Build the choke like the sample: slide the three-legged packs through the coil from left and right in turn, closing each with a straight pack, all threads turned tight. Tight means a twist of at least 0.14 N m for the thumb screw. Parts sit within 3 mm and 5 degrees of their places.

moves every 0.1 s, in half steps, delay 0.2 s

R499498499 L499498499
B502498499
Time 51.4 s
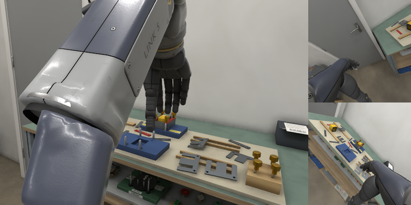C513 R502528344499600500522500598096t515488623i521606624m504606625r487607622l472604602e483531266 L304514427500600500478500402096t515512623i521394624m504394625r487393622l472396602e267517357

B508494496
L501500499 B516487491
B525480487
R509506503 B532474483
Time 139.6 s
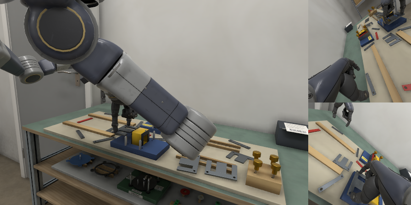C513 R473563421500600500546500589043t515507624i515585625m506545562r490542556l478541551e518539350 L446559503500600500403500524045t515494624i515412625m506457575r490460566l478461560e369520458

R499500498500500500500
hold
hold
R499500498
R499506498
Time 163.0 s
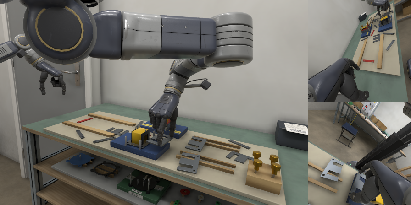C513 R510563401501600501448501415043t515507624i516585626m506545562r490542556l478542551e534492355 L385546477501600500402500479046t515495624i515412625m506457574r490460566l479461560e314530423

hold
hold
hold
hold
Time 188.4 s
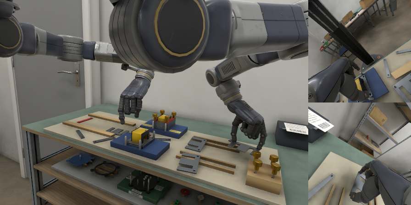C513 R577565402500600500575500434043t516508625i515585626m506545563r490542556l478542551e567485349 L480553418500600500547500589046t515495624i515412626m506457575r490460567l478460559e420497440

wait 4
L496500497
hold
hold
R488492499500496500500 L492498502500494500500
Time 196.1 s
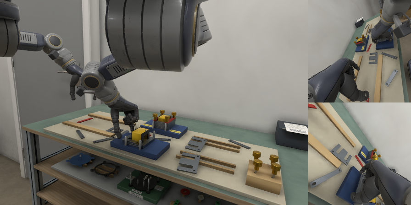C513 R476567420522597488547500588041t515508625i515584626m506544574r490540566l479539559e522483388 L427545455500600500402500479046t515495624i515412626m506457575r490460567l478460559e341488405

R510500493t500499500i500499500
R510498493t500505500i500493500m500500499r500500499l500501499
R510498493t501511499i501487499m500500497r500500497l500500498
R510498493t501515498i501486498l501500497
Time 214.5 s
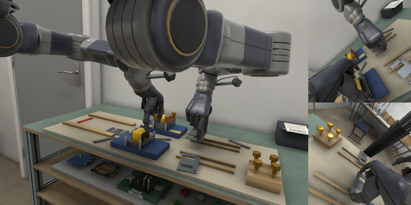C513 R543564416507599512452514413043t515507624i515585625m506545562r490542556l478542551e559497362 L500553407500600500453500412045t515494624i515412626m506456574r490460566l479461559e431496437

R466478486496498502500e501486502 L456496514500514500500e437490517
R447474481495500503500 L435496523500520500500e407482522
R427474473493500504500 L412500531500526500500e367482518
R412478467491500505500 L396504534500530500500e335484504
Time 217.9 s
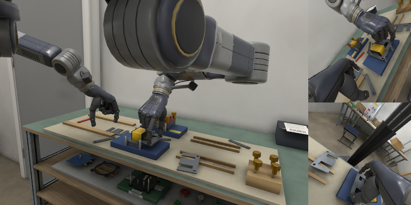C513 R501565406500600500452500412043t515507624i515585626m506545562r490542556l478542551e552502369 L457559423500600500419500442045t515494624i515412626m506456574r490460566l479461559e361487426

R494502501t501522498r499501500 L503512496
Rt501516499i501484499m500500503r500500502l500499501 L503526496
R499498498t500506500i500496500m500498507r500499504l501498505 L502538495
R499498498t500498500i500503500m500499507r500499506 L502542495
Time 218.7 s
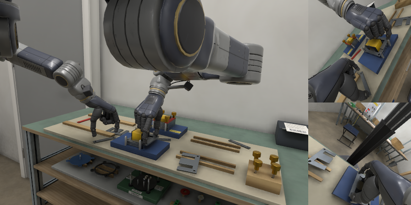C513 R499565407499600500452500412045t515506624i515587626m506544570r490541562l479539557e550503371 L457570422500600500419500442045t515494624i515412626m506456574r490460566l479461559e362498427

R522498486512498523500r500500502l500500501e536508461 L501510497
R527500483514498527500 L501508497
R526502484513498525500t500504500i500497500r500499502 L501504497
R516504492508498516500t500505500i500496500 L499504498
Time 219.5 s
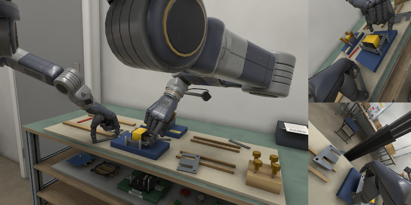C513 R504566404478597511454500411042t515508624i515586626m506543574r490540566l479539560e559507358 L457574422500600500419500442045t515494624i515412626m506456574r490460566l479461559e362501427

R492500502t500506500i501495500m500500499r500500499l500500499 Lt500499500
R488498504t500501500i500498500m500501500r499500500l501500500 Li501505500
R488498504t500506500i500493500m500500499r500500499 Li501505500
R488500504t500499500i500501500m500500501r500500501l500500501 Lt501499500i501505500
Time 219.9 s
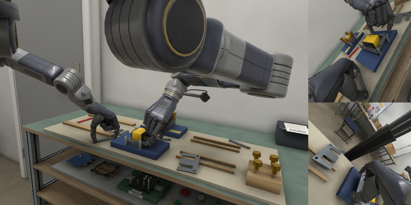C513 R503567405478597511454500411037t515511624i515583626m506543574r490540566l479539559e559508359 L457574422500600500419500442043t514493624i514415625m506456574r490460566l479461559e362501427

R488500504i500502500 Lt501494500
R488498504 Lt501486500i501513500m500500498r500500498l500499498
R490498503 Lt501478499i502520498m500500497r500500497l500500497
R493500504e494496510 Lt501477499i502522498m500500497l501500497
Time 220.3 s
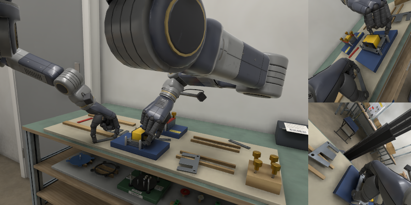C513 R501567406478597511454500411034t515513624i515581626m506543574r490540566l479539560e557508361 L457574422500600500419500442043t515494624i515415625m506456574r490460566l479461559e362501427

R496500502e498490505 Lt501477498m500500497r500500497l501499497
Re499496503 L499500498m500500497r500500497l501499498
Rt500495500i500504500 L499496498m500500497l500500498
R503496496t499491500i499507500 L499488498m500500497r500499497l500500498
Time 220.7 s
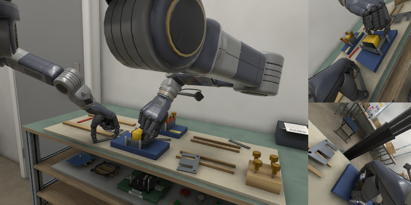C513 R499567407478597511454500411035t515512624i515582626m506543575r490540567l478539560e557507362 L457574422500600500419500442043t515493624i515415626m506456570r490460562l479461556e362501427

R508492494499500498500 L501480497
R510482493496500493500t500497500i500503500 L501476497m500500497r500499497l500499498
R508472494493500488500 L500474496
R501462497491500482500 L499474498m500500497r500499498
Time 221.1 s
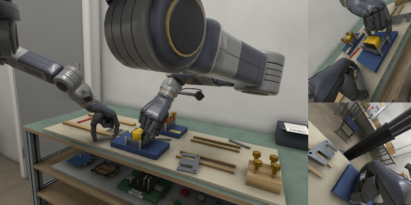C513 R500566407479597511454500411046t515505625i515588626m506543575r490540567l478539560e557507362 L457572422500600500419500441043t515493624i515415626m506456567r490459559l479460553e362499427

R496454500489500479500 L500474500m500499498l500499499
R494458501490500481500e479464529 L499480498
R492466502493500486500e480466526 L499488498r500499499
R494478501495500491500
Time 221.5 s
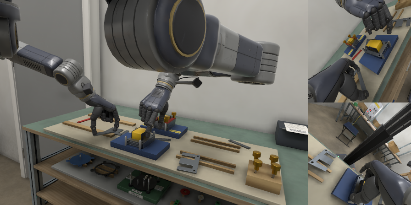C513 R501558406491600504454500411046t515505625i515589626m506543575r490540567l478539560e555501366 L457567422500600500419500442043t515493624i515415626m506456563r490458557l478459552e362495427

R496486500497500495500
hold
hold
hold
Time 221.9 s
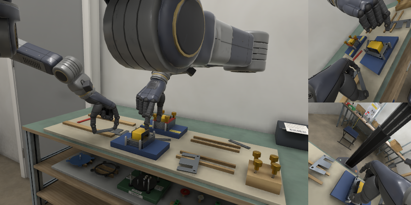C513 R500553407499600500454499411046t515505625i515589626m506543575r490540567l478539560e551495371 L457565422500600500419500442043t515493624i515415626m506455563r490457556l478458551e362493427

hold
hold
Le494524494
Le488546486
Le487560480
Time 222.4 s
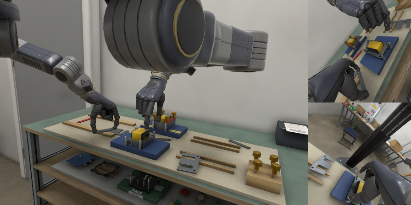C513 R500553407499600500454499411046t515505625i515589626m506543575r490540567l478539560e551495371 L457565422500600500419500442043t515493624i515415626m506455563r490457556l478458551e362493427

Le488564477
L501498497e490568473
Le494568472
R503500494502500499500 L501498497500502500500e497552477
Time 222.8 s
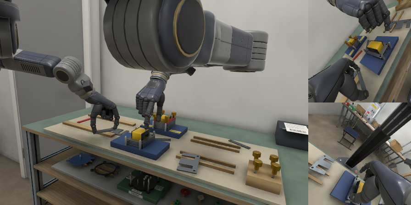C513 R500553407499600500454499411046t515505625i515589626m506543575r490540567l478539560e551495371 L457565422500600500419500442043t515493624i515415626m506455563r490457556l478458551e358506423

R511500487 L503494496500510500500e498514492
R524502476504496498500 L507488496500522500500
R542508460507492496500 L512480496499538498500
R558510447509490495500e544486447 L513478495499554498500
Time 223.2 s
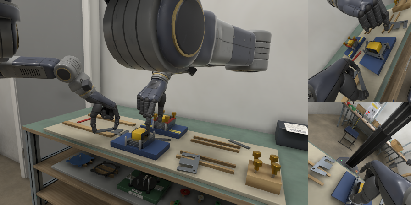C513 R502553405500600501454501411046t515505625i515589626m506543575r490540567l478539560e552495369 L457564422500600500416500446043t515493624i515415626m506455563r490457556l478458551e357516418

R568510439508490494500e547464439 L515476494501562497500
R570512436508490494500e545466431 L518476495501566497500e510458519
R563512440509490495500e539482432 L519478497500572496500e521498518
R554510449507490496500e529492439 L520480494500576496500
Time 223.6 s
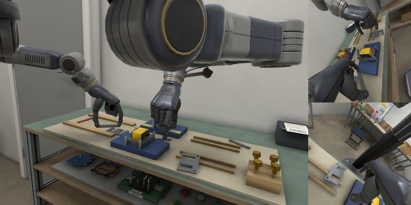C513 R515555394504600507461508408046t515505625i515589626m506543575r490540567l478539560e562492358 L461560422501600499401501485043t515493624i515415626m506455563r490457556l478458551e356501422

R547506460504492495500 L521482493500580496500
R532506470503494496500 L521486493500586496500
R517504482 L523490492502592495500
R507500492 L524494494503594494500
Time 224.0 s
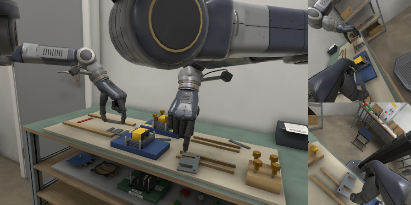C513 R527557384506599513468514406046t515505625i515589626m506543575r490540567l478539560e569488344 L465556421503600498410503543043t515493624i515415626m506455563r490457556l478458551e363502427

L524498494503592494500e601504542
L523502492503592494500e605496535
L521508493505592493500e607488527
L521516493505592493500e610480519
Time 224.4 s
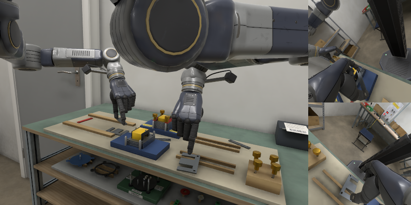C513 R528558382507599513469514406046t515505625i515589626m506543575r490540567l478539560e570489341 L471555420506600497461505592043t515493624i515415626m506455563r490457556l478458551e383507436

L520522494505586493500e598484509
L518526495506570494500e580494501
L512526496504552495500e562502497
L505520497503532496500e537504497
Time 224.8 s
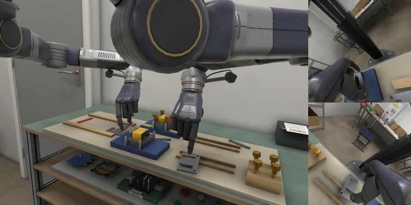C513 R528558382507599513469514406046t515505625i515589626m506543575r490540567l478539560e570489341 L476559419508600495527503596043t515493624i515415626m506455563r490457556l478458551e406504440

L502514499502516499500e521500498
L499506498502506499500e511500499
hold
hold
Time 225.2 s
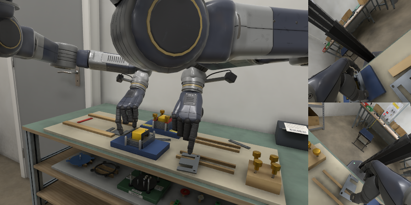C513 R528558382507599513469514406046t515505625i515589626m506543575r490540567l478539560e570489341 L478563418509600495547501588043t515493624i515415626m506455563r490457556l478458551e415504440

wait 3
L497498499
hold
hold
R502504499 L499500498
R504512500 L501504497
R511524499e500506500 L506508494
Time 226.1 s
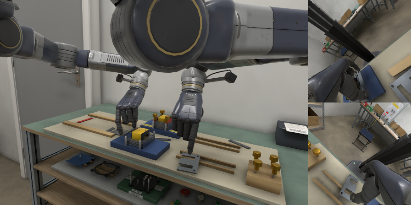C513 R528558382507599513469514406046t515505625i515589626m506543575r490540567l478539560e570489341 L478563418509599495547500588043t515493624i515415626m506455563r490457556l478458551e414504440

R515534499501500497500e499510503 L508508494500498500500
R513542500e500518504 L510506493
R509544500 L508506494
R505534502500500500500 L506504494
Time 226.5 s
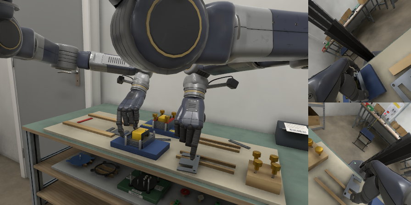C513 R531563383508599513469515406046t515505625i515589626m506543575r490540567l478539560e570491340 L479565418509599495546500589043t515493624i515415626m506455563r490457556l478458551e416505439

R503524501 Lt501478498i501522497
R498516501 L501500497t501484499i501516499m500501502r500501502l500501501
R498508501 L499500498t500495500i500505500m500500506r500502506l500501503
R500506500 Lt500502500i500497500m500502508l501503506
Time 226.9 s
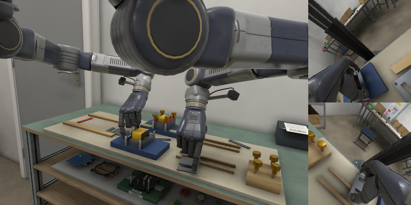C513 R533571383508599513469515406046t515505625i515589626m506543575r490540567l478539560e570495341 L481566417509599495546500589043t515493624i515415626m506455563r490457556l478458551e417506439

R500506500 Lt500503500i500496500m500501508l501502507
Rt500501500 L497496499t500504500i500495500m500500506r500500502
Rt500507500i500494500m500500498r500500498l501500499 L494496501498500496500t500502500i500496499r500500502
Rt501514500i501487500m500500497r500500497l501500497 L486498507493502486500i500499500r500500502
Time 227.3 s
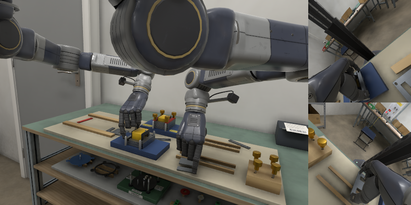C513 R533573383508599513469515406046t515505624i515589626m506543575r490540567l478539560e570496341 L481566417509599495546500589044t515494625i515413626m506457571r490459562l479461557e417506439

Rt501522499i501479499m500500497r500500497 L477500512488502477500t500496500i500503500r500500503e446514501
R497502499t501521498i501480498m500500497r500500497l501500497 L482502509491500482500i500505500
Rt501521498m500500497r500500497 L495506503t500496500
Rm500500497r500500497l500500498 L499506498t500496500i500505500
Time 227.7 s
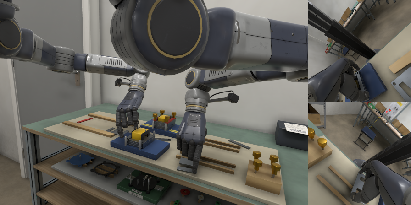C513 R533573383508599513469515406042t515508625i515586626m506544572r490540564l479539558e570496341 L478565418518598490547500588047t515495625i515411626m506456574r490460564l479461559e410508439

Rm500500497r500500497l500500498 L501504497i500504500
L503502496t500499500
Ri502480498m500500497r500501497l500501498 L506500494t500492500i500508500m500500498r500500499l500499499
L508500494t500499500i500503500m500501500r500501500l500499500
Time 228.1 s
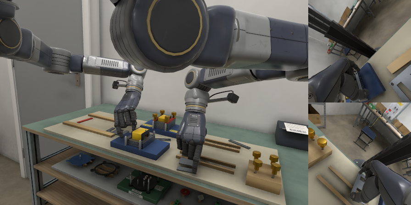C513 R533573383508599513469515406042t515508625i515586626m506544568r490540560l479539555e570496341 L478566419521597489547500588039t515490625i515417625m506456574r490459566l479461559e409509439

Rm500500497l500501498 L508500494t500492499i500508499m500500498r500500499l500500499
Lt500502500i500496500m500500501r500500501l500500501
Rm500501498r500501499 L504498498
R499498498l500501499
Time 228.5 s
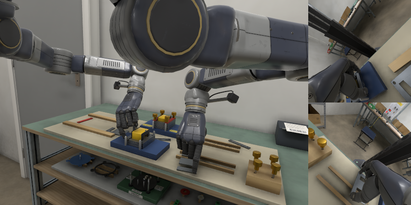C513 R533573383508599513469515406042t515508625i515586626m507544565r490541558l479540553e570496341 L480567418521597489547500588031t515486624i515423625m506457573r490460565l479461559e410509439

R499494498 L499498498t500504500i500497500
R498486496r499501499 L496496500t500508500i500493500
R495480496 L492492502503500501500
R496476497 L489482501506502506500
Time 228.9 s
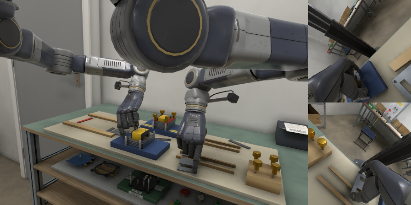C513 R533572383508599513469515406042t515508625i516586626m506545563r490542557l478541551e570496341 L480567418521597489547500588036t515488625i515418625m506456574r490460566l478461560e411509439

R497474499 L489472501507502512500
R499472498 L496462500509500518500e525464505
R499474498 L504454498511498521500e536454504
R499480498 L506458494510500519500
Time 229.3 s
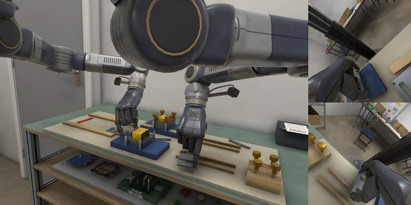C513 R532568383508599513469515406042t515508625i516586626m507545563r490542556l478542551e570493341 L478563418516598492548500588046t515495625i515412625m506456574r490460566l478461560e411506440

R499486498e501490502 L506466494507500514500
Re500492504 L504478495505500509500
L501488497503500505500
L498494496
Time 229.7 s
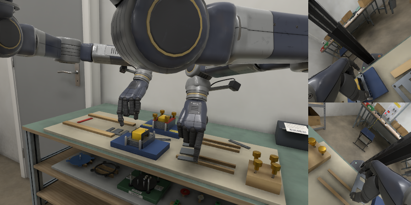C513 R532563383508599513469515406042t515508625i516586626m506545563r490542556l478542551e570491340 L479554418503600499547500588046t515495625i515412625m506456574r490460566l478461560e419498440

hold
hold
hold
hold
Re502526495
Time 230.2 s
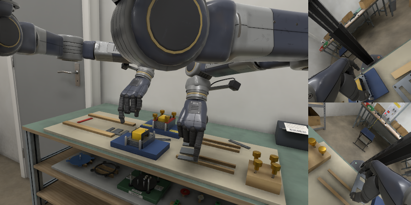C513 R532563383508599513469515406042t515508625i516586626m507545563r490542556l478542551e570491340 L480552418500600500547500588046t515495625i515412625m506456574r490460566l478461560e421497440

Re501546493
R497498499500504500500 L497498499500498500500
R492494502501510502500 L493498504500492500500
R485488506501518502500 L482498509500482500500
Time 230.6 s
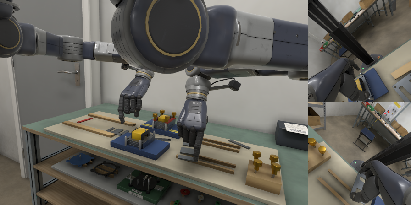C513 R532563383508599513468515406042t515508625i516586626m506545563r490542556l478542551e570496339 L480552418500600500547500588046t515495625i515412625m506456574r490460566l478461560e421497440

R475480513500532504500e499500503 L471496518500468500500
R466474520501548506500 L459494526500454500500
R455470526502564508500e503504492 L448492534500438500500e402506502
R448468530503574510500e504506486 L439492539500428500500e384502494
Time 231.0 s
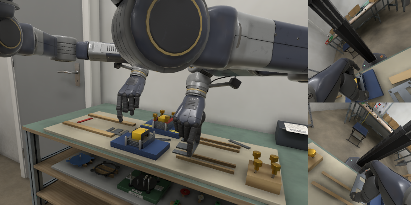C513 R529560385508599511450514415042t515508625i516586626m506545563r490542556l478542551e570497339 L475552421500600500529500596046t515495625i515412625m506456574r490460566l478461560e414498441

R447470532504580512500e503520480 L436490541500424500500e378502483
R447474532504582512500e503526476 L438490542499424498500e384502473
R447478532503580510500e502518478 L438490542499424498500e387504462
R447480532502582508500e503506480 L438490542500424500500e394502454
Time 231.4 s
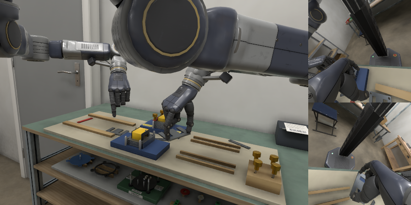C513 R518554392506599509410510457042t515508625i516586626m507545563r490542556l478542551e571499336 L462550430500600500474500597046t515495625i515412625m506456574r490460566l478461560e389498439

R445484533502582508500e504498482 L438492542500424500500e406496450
R446486531502582508500e503490489 L438492542500426500500e414494444
R448488530502578508500e503478501 L442492540500428500500e426494442
R452492530503574505500e500464513 L444490536500432500500e436492443
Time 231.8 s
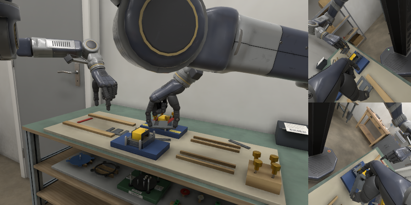C513 R506550400505600506402504518042t515508625i516586626m507545563r490542556l478542551e572500332 L449548440500600500425500566046t515495625i515412625m506456574r490460566l478461560e365498429

R456496528503570505500e495456530 L448492534501436502500e447486447
R457498525503566505500e490474541 L452494532501440502500e455484449
R458498522500564504500e484498556 L457494530500446500500e465484455
R458498524500564504500 L465494523500456500500
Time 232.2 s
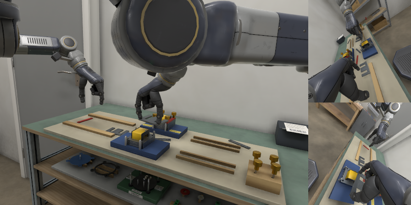C513 R495549407504600504426500567042t515508625i516586626m507545563r490542556l478542551e572493335 L436547449500600500402500519046t515495625i515412625m506456574r490460566l478461560e349496415

R459500526500566504500 L471494518500464500500
R454504529500572504500 L478494514500472500500
R449510532500580504500e427520615 L485496510500480500500
R448516534500582504500e408520617 L491498505503488501500
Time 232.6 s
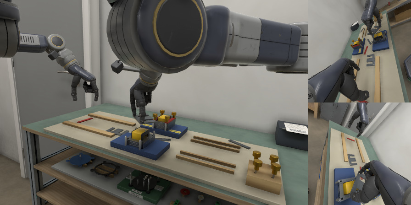C513 R486549413502600501468499595042t515508625i516586626m507545563r490542556l478542551e566494350 L429546454500600499401500486046t515495625i515412625m506456574r490460566l478461560e342493406

R450524533499580503500e390530605
R457532525498568501500e400532580 L501498497500500500500
R468540517500552500500e419532552
R484536508500532500500e449526527
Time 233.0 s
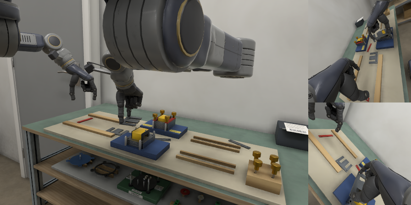C513 R474554421500600500527500596042t515508625i516586626m507545563r490542556l478542551e547500374 L427545455500600500402500479046t515495625i515412625m506456574r490460566l478461560e341491404

R495526503500516500500e476518510
R500516500e495508503
hold
hold
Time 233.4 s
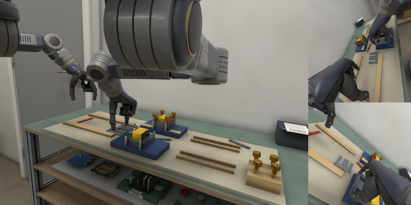C513 R471562423500600500547500588042t515508625i516586626m507545563r490542556l478542551e535505381 L427545455500600500402500479046t515495625i515412625m506456574r490460566l478461560e341492404

hold
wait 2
R503496496 L503498496
hold
hold
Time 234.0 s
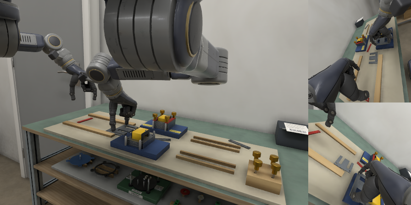C513 R471562423500600500547500588042t515508625i516586626m507545563r490542556l478542551e535505382 L427545455500600500402500479046t515495625i515412625m506456574r490460566l478461560e341492404

hold
R500502496
R500506496
R503506494
R511506490499500498500
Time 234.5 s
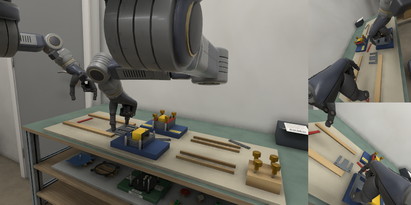C513 R471562423500600500547500588042t515508625i516586626m506545563r490542556l478542551e535506381 L427545455500600500402500479046t515495625i515412625m506456574r490460566l478461560e341492404

R516504487
R519500488
R519500488
R519500488
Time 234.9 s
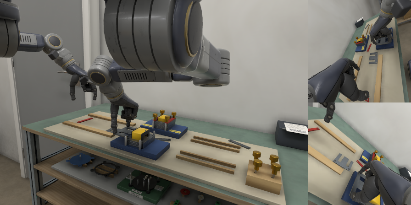C513 R473564421501600499547500588042t515508625i516586626m506545563r490542556l478542551e536506380 L427545455500600500402500479046t515495625i515412625m506456574r490460566l478461560e341492404

R517498489
R519498488
R519500488e517496489
R517500489e515496490
